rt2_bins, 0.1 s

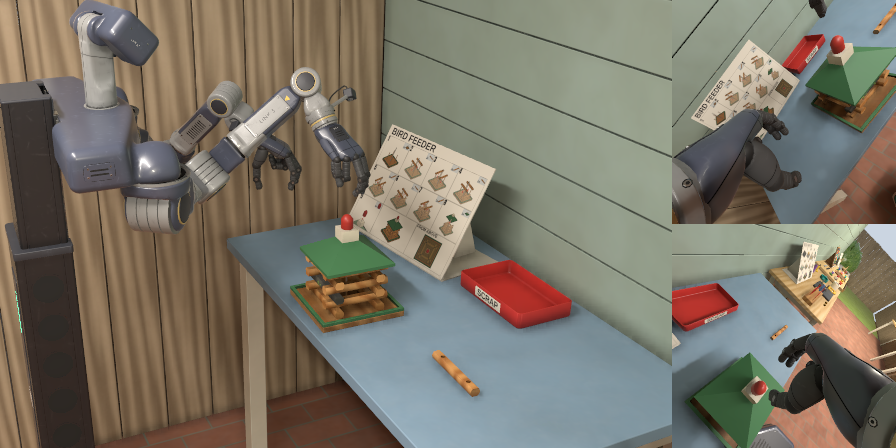R 532 -86 300, 5 1 -100, 30 -96 1, 45, tips 15 17 124, 23 77 125, 6 77 125, -10 40 66, -21 39 60. L 451 162 227, 0 0 -100, -94 34 0, 60, tips 15 -9 125, 24 -84 126, 6 -85 125, -10 -40 66, -21 -39 60. Base. Camera -256 -1772 1021, 38 84 -40, 91 -41 1

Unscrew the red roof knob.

0 128 129 120 127 131 123 134 128 128 128 128 128 128 128 128 128 128 128 128 128 128 128 128 128 128 128 128 128 95 128 128 128 128 128 128 128 128 128 128 128 128 128 128 128 128 128 128
